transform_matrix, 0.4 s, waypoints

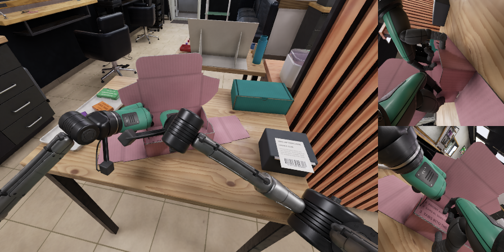R 508 7 55, 21 2 -98, 97 11 21, 29, tips 15 16 107, 16 77 108, 6 43 74, -10 40 66, -21 39 59. L 578 90 49, 69 2 -72, -19 97 -15, 0, tips 12 -43 123, 16 -54 125, 6 -45 63, -10 -43 56, -22 -42 51. Base. Head -6 34. Camera 162 -10 433, 71 -9 -69, -10 -99 2
right matrix: -0.116 0.971 0.210 0.508 0.993 0.114 0.024 0.007 0.000 0.211 -0.977 0.055; gripper: 0.029; thumb: 0.015 0.016 0.107; index: 0.016 0.077 0.108; middle: 0.006 0.043 0.074; ring: -0.010 0.040 0.066; little: -0.021 0.039 0.059
left matrix: -0.696 -0.186 0.694 0.578 -0.235 0.972 0.025 0.090 -0.679 -0.146 -0.720 0.049; gripper: 0.000; thumb: 0.012 -0.043 0.123; index: 0.016 -0.054 0.125; middle: 0.006 -0.045 0.063; ring: -0.010 -0.043 0.056; little: -0.022 -0.042 0.051
base: 0.000 0.000 0.000
head: -0.106 0.593

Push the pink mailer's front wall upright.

right matrix: -0.116 0.971 0.209 0.512 0.993 0.113 0.025 0.008 0.000 0.211 -0.978 0.053; gripper: 0.027; thumb: 0.016 0.017 0.106; middle: 0.006 0.044 0.074
left matrix: -0.718 -0.191 0.669 0.578 -0.229 0.973 0.033 0.091 -0.657 -0.129 -0.743 0.033; thumb: 0.020 -0.072 0.107; index: 0.024 -0.021 0.107; ring: -0.010 -0.044 0.056; little: -0.021 -0.041 0.052
